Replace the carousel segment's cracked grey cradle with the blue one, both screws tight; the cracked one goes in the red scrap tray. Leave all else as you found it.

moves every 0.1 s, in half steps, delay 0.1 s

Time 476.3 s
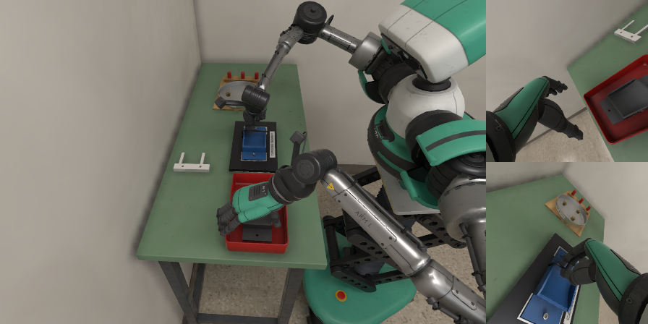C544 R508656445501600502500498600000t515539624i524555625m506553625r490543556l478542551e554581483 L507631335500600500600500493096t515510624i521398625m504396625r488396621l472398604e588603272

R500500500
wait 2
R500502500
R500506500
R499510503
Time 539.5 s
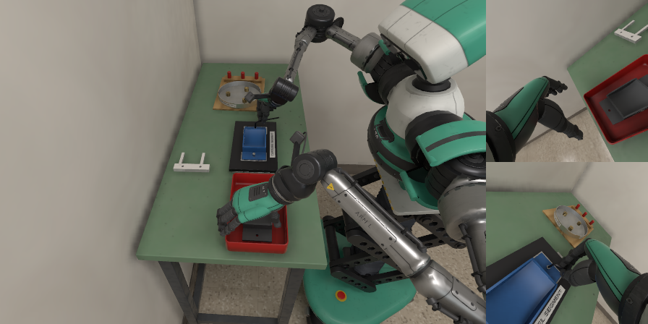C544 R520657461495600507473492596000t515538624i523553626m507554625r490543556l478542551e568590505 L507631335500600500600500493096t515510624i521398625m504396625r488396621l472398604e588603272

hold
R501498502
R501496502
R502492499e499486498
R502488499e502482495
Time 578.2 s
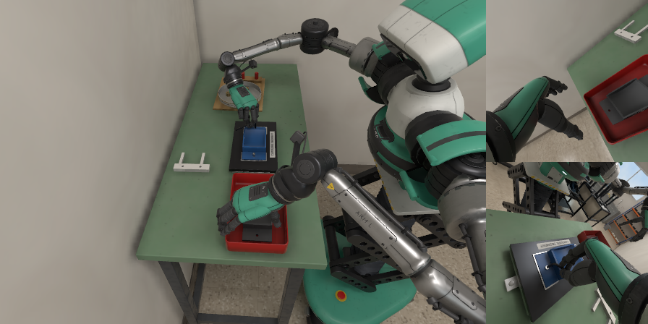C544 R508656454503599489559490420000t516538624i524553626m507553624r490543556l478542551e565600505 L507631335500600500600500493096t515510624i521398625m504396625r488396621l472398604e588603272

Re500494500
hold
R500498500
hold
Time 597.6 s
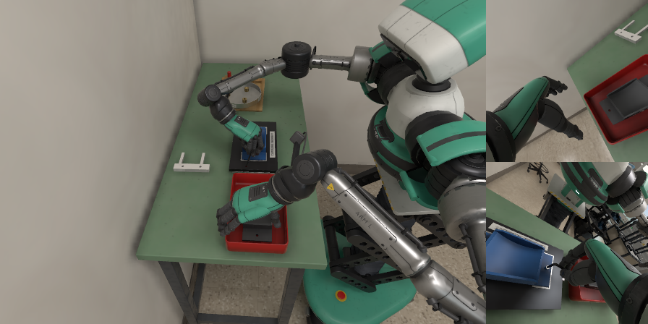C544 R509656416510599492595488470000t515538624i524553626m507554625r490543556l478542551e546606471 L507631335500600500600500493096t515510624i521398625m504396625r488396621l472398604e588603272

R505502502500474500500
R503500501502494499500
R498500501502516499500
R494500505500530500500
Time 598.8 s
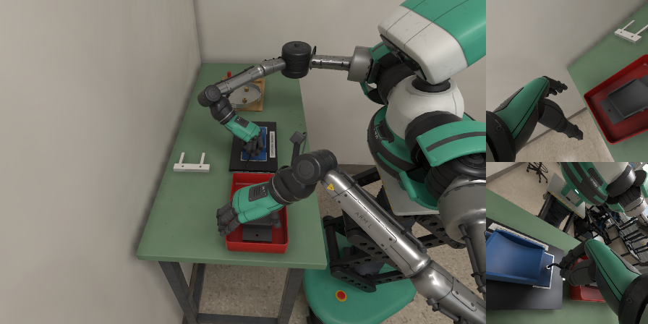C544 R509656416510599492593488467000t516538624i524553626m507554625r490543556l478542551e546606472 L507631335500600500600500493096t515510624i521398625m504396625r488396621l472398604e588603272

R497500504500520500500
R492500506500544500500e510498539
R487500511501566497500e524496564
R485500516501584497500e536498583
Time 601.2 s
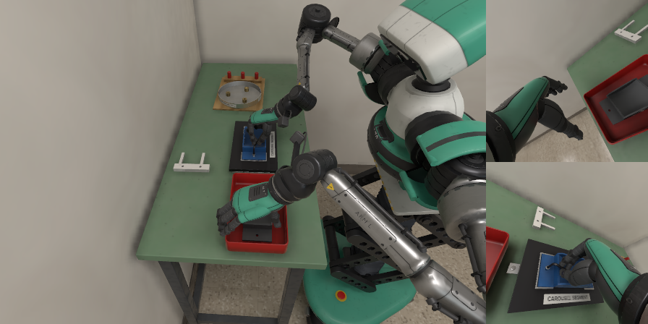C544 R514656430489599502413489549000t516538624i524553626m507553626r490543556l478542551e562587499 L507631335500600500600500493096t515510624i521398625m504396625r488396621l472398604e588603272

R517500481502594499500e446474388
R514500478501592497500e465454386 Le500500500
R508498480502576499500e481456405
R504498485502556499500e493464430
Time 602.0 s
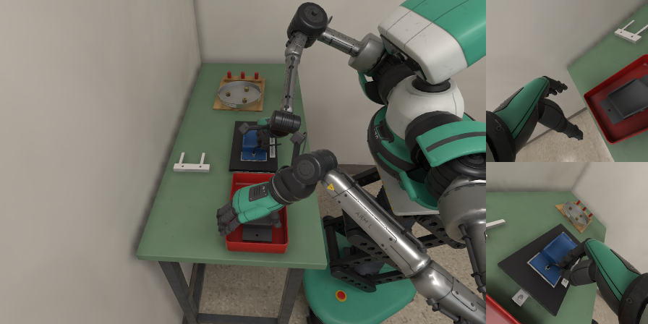C544 R518656425495599511482488598000t516538624i524553626m507554626r490543556l478542551e550578467 L507631335500600500600500493096t515510624i521398625m504396625r488396621l472398604e588603272

hold
R498498501
R496496502
R498494501e503492496
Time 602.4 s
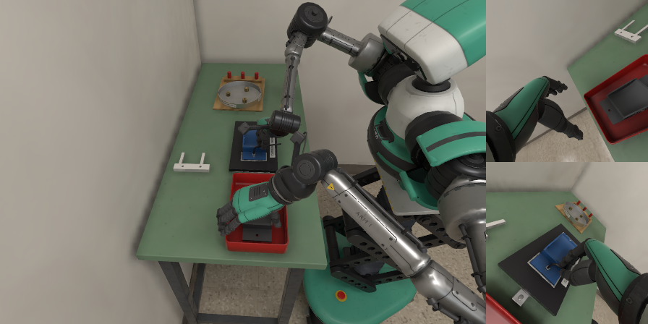C544 R518656425495599511481488598000t516538624i524553626m507554626r490543556l478542551e550578467 L507631335500600500600500493096t515510624i521398625m504396625r488396621l472398604e588603272

R500492500e505484493
R500490500e507480492
R500488500500498500500e508480494
R500490504500482500500e512480510
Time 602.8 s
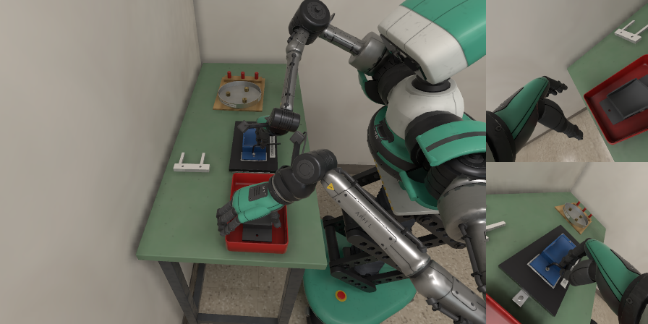C544 R517654425495599511481488598000t516538624i524553626m507554626r490543556l478542551e551575466 L507631335500600500600500493096t515510624i521398625m504396625r488396621l472398604e588603272

R498492510500458500500e517480530
R494492519500426500500e529480564
R490494525500400500500e543486599
R485494523499388503500e559494618
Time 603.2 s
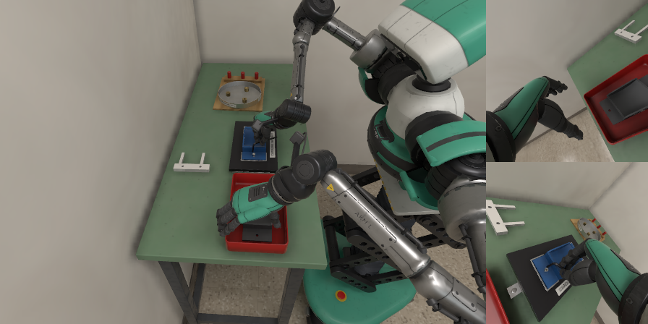C544 R516653427492599508444488582000t516538624i524553626m507553626r490543556l478542551e555570473 L507631335500600500600500493096t515510624i521398625m504396625r488396621l472398604e588603272

R480492519499384503500e576502625
R478492510501382502500e582530629
R476494505501384502500e583546616
R477496502499398503500e569542582
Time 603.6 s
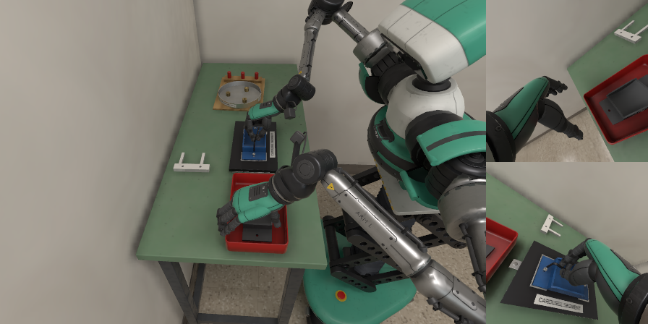C544 R512652430489599499401489511000t516538624i524553626m507553626r490543556l478542551e570572499 L507631335500600500600500493096t515510624i521398625m504396625r488396621l472398604e588603272

R481498498498414501500e548522548
R484498494498424501500e528494516
R484498494496432502500e512488503
R486496494496442502500e499516507
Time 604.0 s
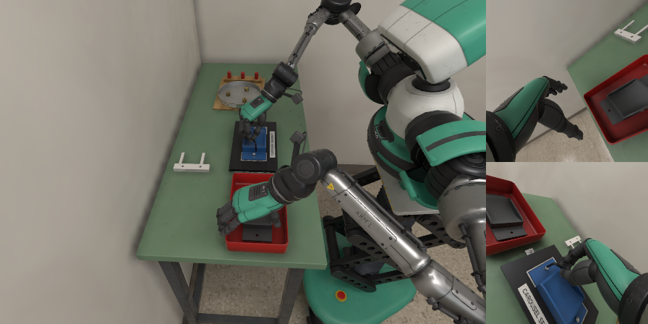C544 R508652429492599493414490450000t516538624i524553626m507553626r490543556l478542551e580576509 L507631335500600500600500493096t515510624i521398625m504396625r488396621l472398604e588603272

R486496494498448501500e491550518
R488498494498448501500t502515494m498492495e485570519
R490498494498442501500e477582513
R492498488501430502500e466588499
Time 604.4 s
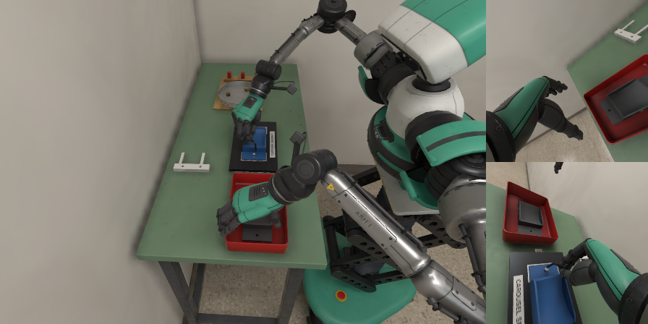C544 R506651427495599489441489420000t516538624i524553626m506553625r490543556l478542551e578584512 L507631335500600500600500493096t515510624i521398625m504396625r488396621l472398604e588603272

R494500483500420500500m500493497e450584480
R495496480498408501500e435554454
R501502475498394501500e420534427
R506498471499386503500e414520404
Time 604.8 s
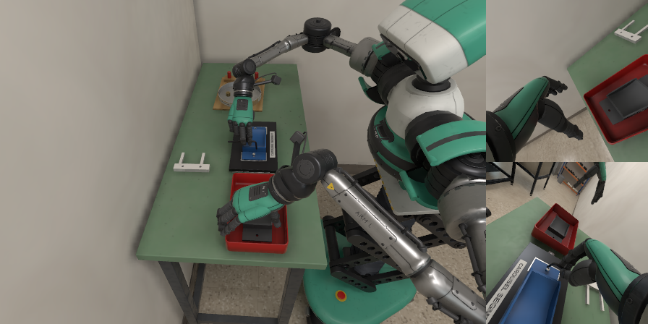C544 R505652424503599488499489401000t516538624i524553626m506553625r490543556l478542551e568600507 L507631335500600500600500493096t515510624i521398625m504396625r488396621l472398604e588603272

R512500470501384502500e416512387
R516502474503384501500e428504379
R524502480503382501500e443492379
R522500485503400501500e463486400
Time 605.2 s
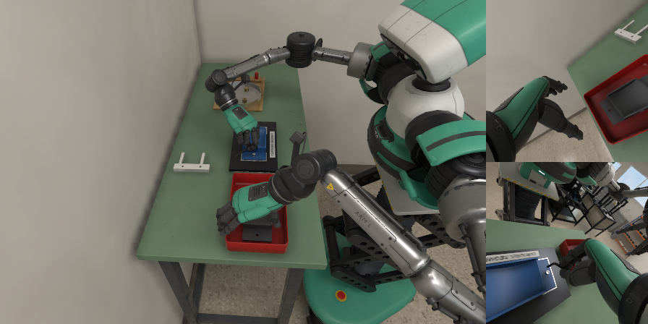C544 R508652418511599493575487435000t516538624i524553626m506553626r490543556l478542551e551603485 L507631335500600500600500493096t515510624i521398625m504396625r488396621l472398604e588603272

R516498492504430503500e478488433
R510498497504460503500e488494461
R504498500503484501500
R501500502503496501500
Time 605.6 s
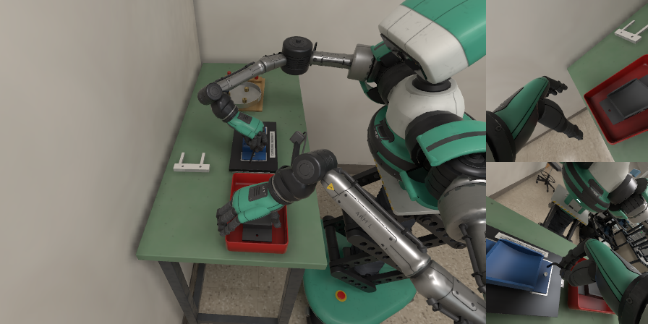C544 R512651417512599499596488475000t516538624i524553626m506553626r490543556l478542551e545602471 L507631335500600500600500493096t515510624i521398625m504396625r488396621l472398604e588603272

hold
hold
R500500500
hold
hold
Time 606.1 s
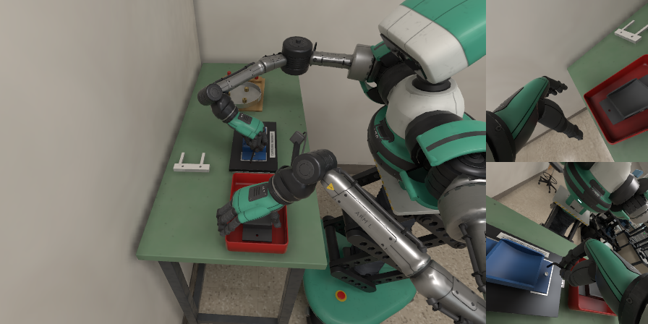C544 R511651417512599500596488475000t516538624i524553626m506553626r490543556l478542551e545601470 L507631335500600500600500493096t515510624i521398625m504396625r488396621l472398604e588603272

R493510499492498502500
R486518498483496502500t501515495m499492496
R488516497485496501500
R493508499490498503500
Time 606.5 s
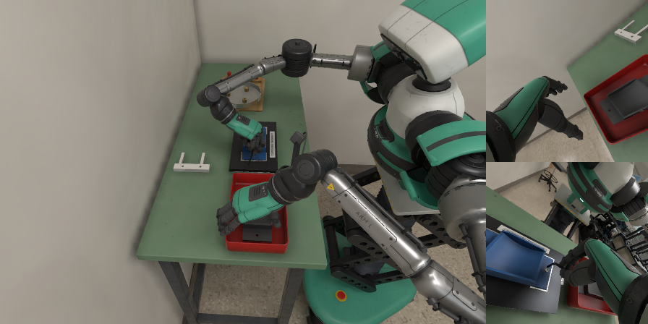C544 R510654416512599493597487478000t516538624i524553626m506553625r490543556l478542551e545603470 L507631335500600500600500493096t515510624i521398625m504396625r488396621l472398604e588603272

hold
R500500500
hold
hold
hold
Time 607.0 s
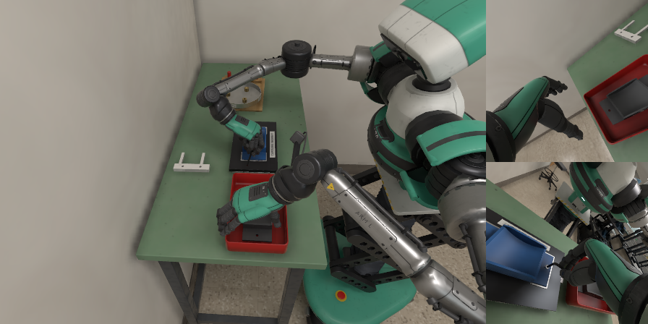C544 R509655416511599490597487479000t515538624i524553626m505553625r490543556l478542551e545604470 L507631335500600500600500493096t515510624i521398625m504396625r488396621l472398604e588603272

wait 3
R502500499
R503502496
R505504496
R504502498500498500500
R502500499500494500500
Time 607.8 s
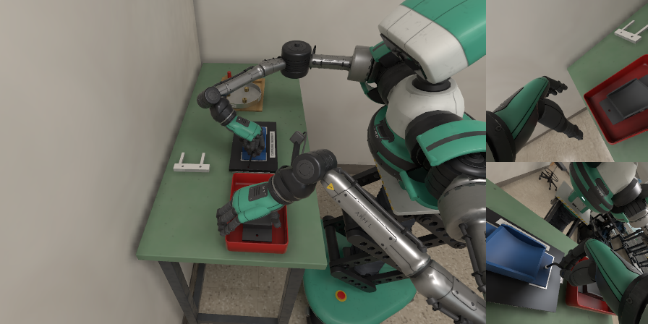C544 R510655415511599490597488479000t515538624i524553626m505553626r490543556l478542551e545605470 L507631335500600500600500493096t515510624i521398625m504396625r488396621l472398604e588603272

R502500499500492500500
R500502500499500498500
R498502501499508498500
R500502500500496500500
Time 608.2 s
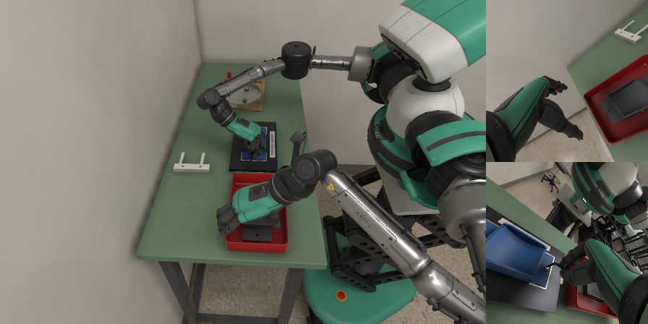C544 R510656415511599490597487481000t515538624i524553626m505553626r490543556l478542551e545605469 L507631335500600500600500493096t515510624i521398625m504396625r488396621l472398604e588603272

R504502500500484500500
R502502499500498500500e500494500
R498502501500518500500
R499500503500506500500
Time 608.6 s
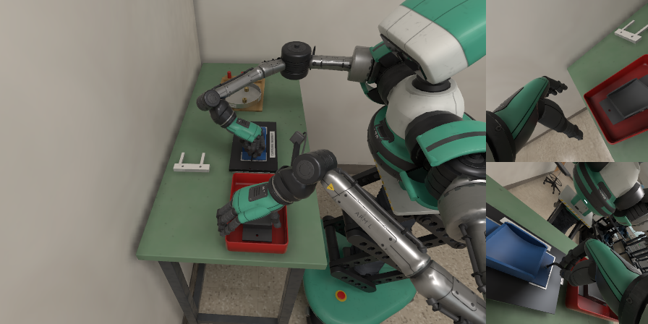C544 R510656415512599490597487482000t515538624i524553626m505553626r490543556l478542551e545605469 L507631335500600500600500493096t515510624i521398625m504396625r488396621l472398604e588603272

R503500501500486500500
R502500499500492500500t501515494i497491496
R498500501500512500500
R495498503500524500500
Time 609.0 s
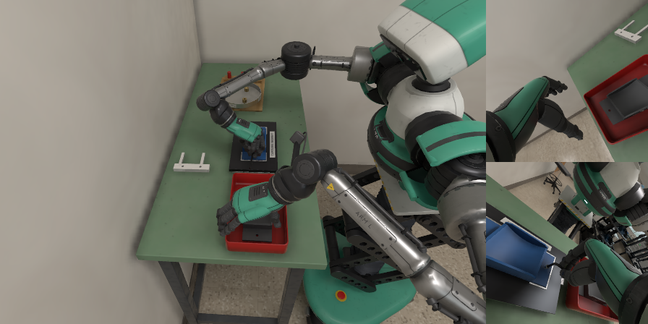C544 R510656416512599491598487483000t515538624i524553626m505553626r490543556l478542551e545605469 L507631335500600500600500493096t515510624i521398625m504396625r488396621l472398604e588603272

R495498504498526501500
R496498502498516501500
hold
hold
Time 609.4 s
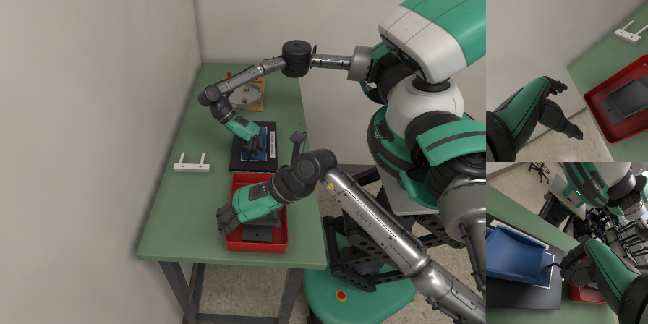C544 R509656416510599488594487469000t515538624i523553626m505553626r490543556l478542551e546605473 L507631335500600500600500493096t515510624i521398625m504396625r488396621l472398604e588603272

R502500499
hold
hold
hold
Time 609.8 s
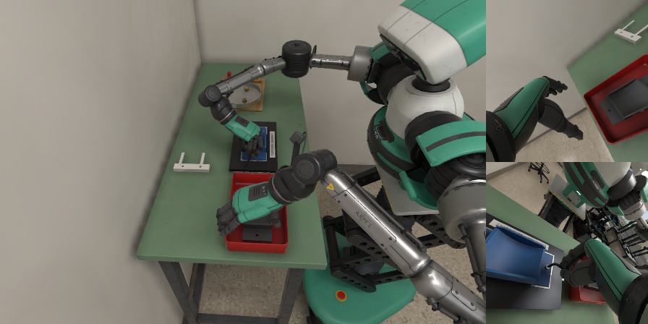C544 R509656416510599488594487469000t515538624i523553626m505553626r490543556l478542551e546605473 L507631335500600500600500493096t515510624i521398625m504396625r488396621l472398604e588603272

R496498502502520499500
R491498504502542499500e511494537
R487498511502566499500e524494564
R486498513502582499500e536496583
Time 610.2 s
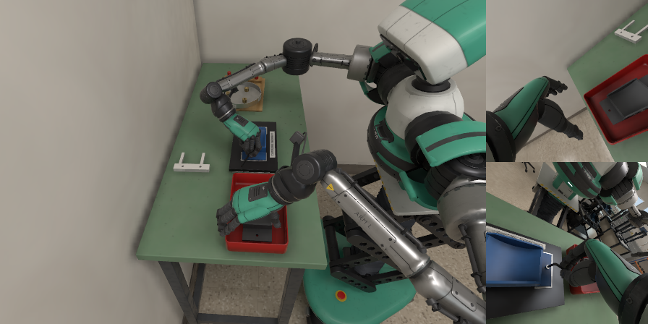C544 R507656416508599488586487450000t515538624i523552626m505553626r490543556l478542551e547605477 L506631335500600500600500493096t515510624i521398625m504396625r488396621l472398604e588603272

R488498517501592497500e548496595
R490498520499594498500e557494595
R493498521498594496500e566490590
R496498524498594496500e567480579
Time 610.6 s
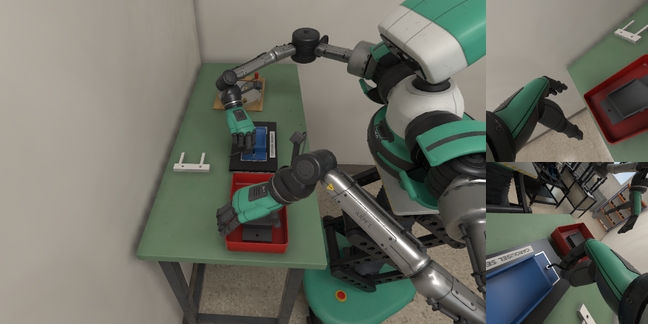C544 R504656420500599487535488407000t514538624i523553626m505553625r490543556l478542551e557604495 L506631335500600500600500493096t515510624i521398625m504396625r488396621l472398604e588603272

R501498524501594497500
R504498522501592497500
R506498517497580499500e555458540
R509498514497568499500e540452523
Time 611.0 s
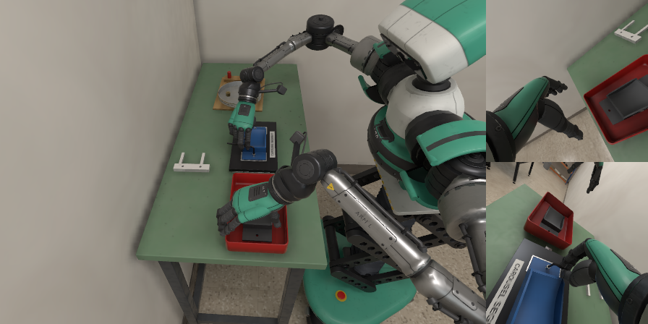C544 R504657425494599490468488406000t515538624i523553626m505553625r490543556l478542551e571599510 L507631335500600500600500493096t515510624i521398625m504396625r488396621l472398604e588603272

R511498513499562498500e528452511
R512500510499558498500e521450501
R513500509499556498500e516462501
R513500509499556498500
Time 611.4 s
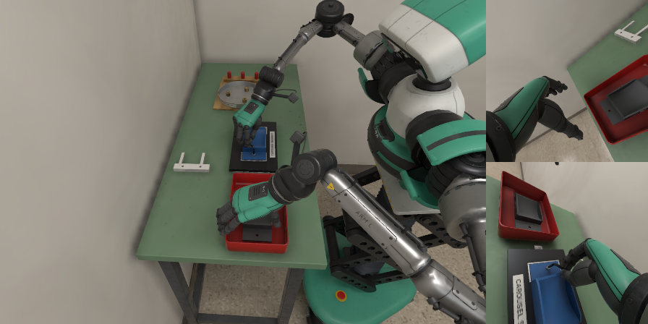C544 R506656428491599492430488429000t514538624i523553626m505553625r490543556l478542551e577588513 L507631335500600500600500493096t515510624i521398625m504396625r488396621l472398604e588603272

R514500506499566498500
R516500506500578500500
R520500504500586500500
R521500501500590500500e442480448
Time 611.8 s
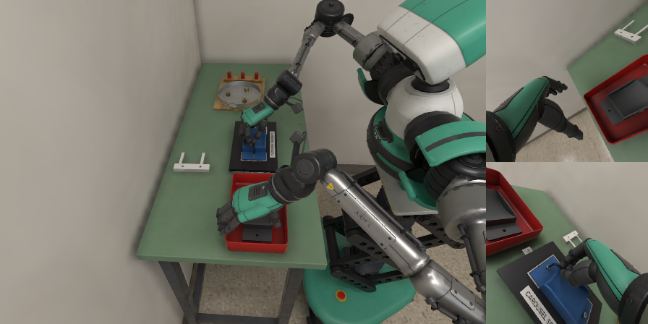C544 R509656430488599496404488473000t515538624i523553626m505553625r490543556l478542551e577587512 L507631335500600500600500493096t515510624i521398625m504396625r488396621l472398604e588604272

R521500498502592499500
R522498494504594498500
R520500490504596498500
R519500489501594497500e430500396
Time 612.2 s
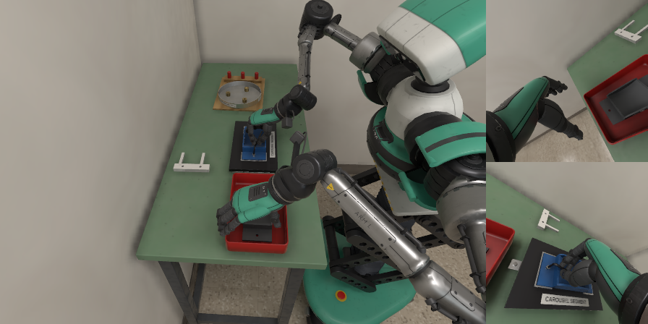C544 R514656429488599504409487540000t515538624i523553626m505553625r490543556l478542551e563584499 L507631335500600500600500493096t515510624i521398625m504396625r488396621l472398604e588604272

R519500484501594497500e445480391 Le502494499
R516500479503594496500e461460383
R512500479503584496500e477458393
R507498483501566497500e490468420
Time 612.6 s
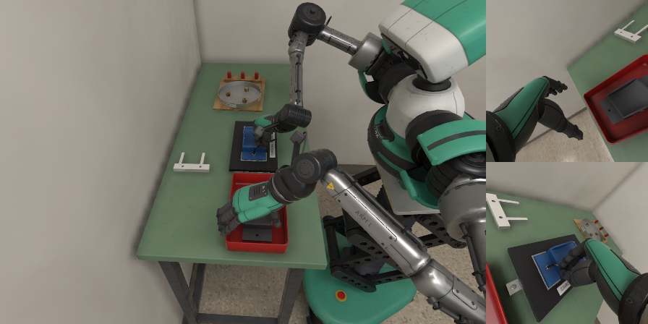C544 R517656426494599511455487588000t514538624i523552625m505553625r490543556l478542551e552580477 L507631335500600500600500493096t515510624i521398625m504396625r488396621l472398604e588603272

R504498489501542497500e495486453
R502498495501518497500e496500478
R502498499
hold
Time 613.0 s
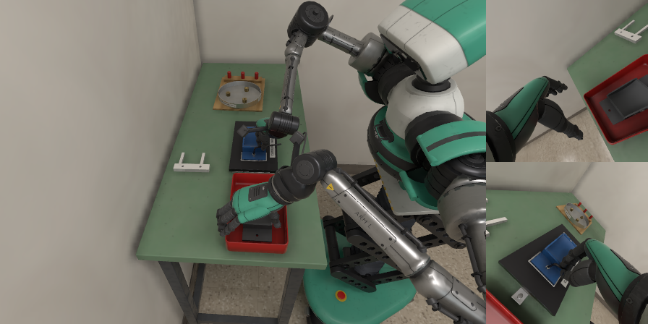C544 R518656425497599513479487597000t514538624i523552625m505553625r490543556l478542551e550576465 L506631335500600500600500493096t515510624i521398625m504396625r488396621l472398604e588603272

hold
hold
hold
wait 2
R500496500
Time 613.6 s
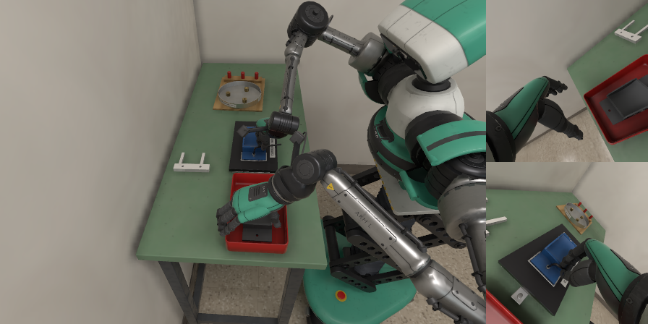C544 R518656425498599513479487597000t515538624i523552625m505553625r490543556l478542551e550576465 L507631335500600500600500493096t515510624i521398625m504396625r488396621l472398604e588603272

Rt501515495i499492497m500492495
R500494500
R500492500
R500490500
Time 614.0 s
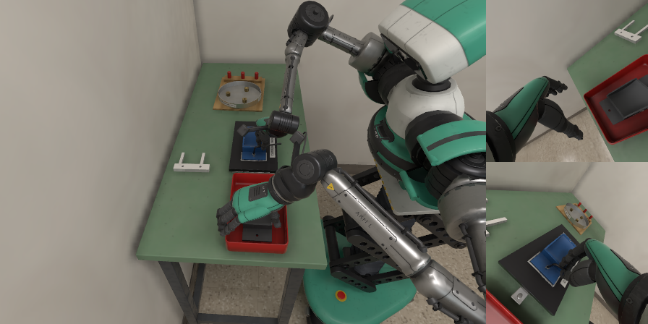C544 R518655424498599513479487597000t514537624i524552625m506553625r490543556l478542551e550576466 L507631335500600500600500493096t515510624i521398625m504396625r488396621l472398604e588603272

R501488502500496500500
R501488506500478500500
R497490512500454500500
R494494519500424500500e531474559
